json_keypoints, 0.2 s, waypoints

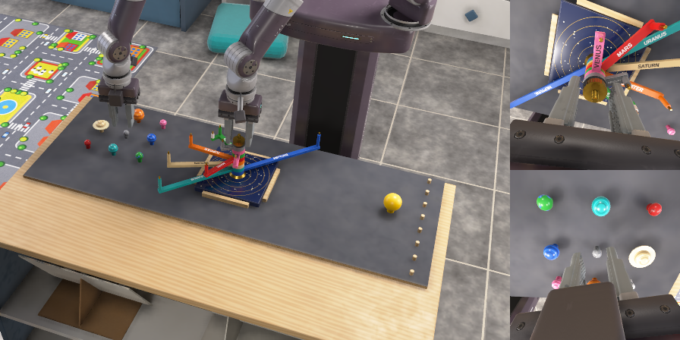R 422 -453 82, 0 1 -100, 25 -97 -1, 31. L 448 -122 141, 0 0 -100, 13 -99 0, 39. Base. Camera 1635 268 1156, -72 -21 -67, -32 95 5
{"right": {"points": [422.3, -453.9, 201.8, 415.6, -428.4, 82.0, 428.1, -477.6, 81.6]}, "left": {"points": [447.6, -121.9, 260.6, 451.7, -151.2, 140.6, 443.8, -92.7, 140.5]}, "base": [0.0, 0.0, 0.000]}

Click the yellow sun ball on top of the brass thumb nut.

{"right": {"points": [422.2, -453.8, 201.8, 415.5, -428.4, 82.0, 428.0, -477.6, 81.6]}, "left": {"points": [446.4, -118.4, 287.3, 451.0, -148.0, 167.4, 442.9, -89.6, 167.1]}, "base": [0.0, -0.1, 0.000]}
